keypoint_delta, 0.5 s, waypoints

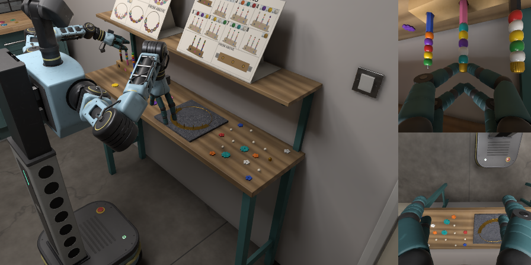R -138 635 1011, 0 100 0, -67 0 74, 112, tips 19 -66 131, 19 66 131, -19 66 131, -19 -66 131. L -418 733 1888, 82 48 31, -36 0 93, 6, tips 19 9 130, 19 -13 131, -19 -5 130, -19 4 131. Base. Camera 1706, 0 58 81, 100 -1 0

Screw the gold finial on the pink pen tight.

R500500500m500500500r500500500 L498501503507498486501499497t500488495i500524487m500520488r500479487 B500500500
